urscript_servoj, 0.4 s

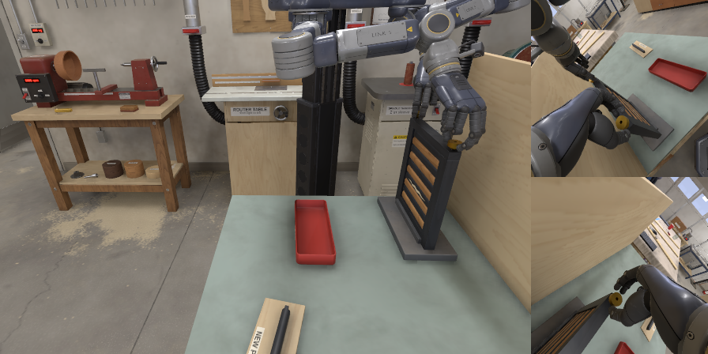R joints 39 85 -83 93 51 -83 67, 580 -176 317, 0 0 -100, 97 -24 0, 33, tips 16 23 124, 24 70 125, 6 70 126, -10 41 66, -21 39 60. L joints 20 106 -98 112 72 -52 55, 391 -58 315, 0 1 -100, -66 75 1, 33, tips 15 -23 124, 24 -70 125, 6 -71 125, -10 -40 66, -21 -39 59. Torso joints 692. Base. Camera 945 -838 578, -78 42 -47, 48 87 -3
servoj([0.6777, 1.4859, -1.4429, 1.6173, 0.8939, -1.4424, 1.1726]) # right
rq_move(169) # right
set_thumb([0.016, 0.023, 0.124]) # right
set_index([0.024, 0.070, 0.125]) # right
set_middle([0.006, 0.070, 0.126]) # right
set_ring([-0.010, 0.041, 0.066]) # right
set_little([-0.021, 0.039, 0.060]) # right
servoj([0.3467, 1.8499, -1.7123, 1.9609, 1.2511, -0.9060, 0.9582]) # left
rq_move(168) # left
set_thumb([0.015, -0.023, 0.124]) # left
set_index([0.024, -0.070, 0.125]) # left
set_middle([0.006, -0.071, 0.125]) # left
set_ring([-0.010, -0.040, 0.066]) # left
set_little([-0.021, -0.039, 0.059]) # left
set_torso([0.692])
set_base([0.000, 0.000, 0.0000])

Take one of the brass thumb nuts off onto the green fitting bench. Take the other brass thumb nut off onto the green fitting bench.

servoj([0.5126, 1.4981, -1.4466, 1.5072, 0.8347, -1.7332, 1.5931]) # right
rq_move(167) # right
set_thumb([0.015, 0.023, 0.124]) # right
set_index([0.024, 0.071, 0.126]) # right
set_middle([0.006, 0.070, 0.125]) # right
set_little([-0.021, 0.039, 0.059]) # right
servoj([0.4310, 1.7506, -1.6631, 1.8457, 1.6332, -0.7899, 0.1324]) # left
set_index([0.024, -0.071, 0.125]) # left
set_ring([-0.010, -0.040, 0.065]) # left
